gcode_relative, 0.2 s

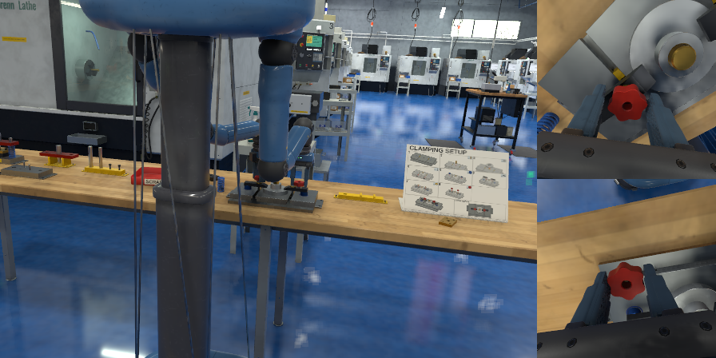R 391 -273 129, 0 0 -100, 0 100 0, 43. L 530 -79 93, 0 0 -100, -78 -63 0, 52. Base. Camera -1271 -473 600, 95 18 -27, 21 -98 5

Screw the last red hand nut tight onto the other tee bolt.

T1 G91 G1 X0.0 Y0.0 Z0.0 A0.0 B0.0 C0.0 S32.5
T2 G91 G1 X0.4 Y-0.3 Z-0.1 A0.0 B0.0 C-0.2 S32.8
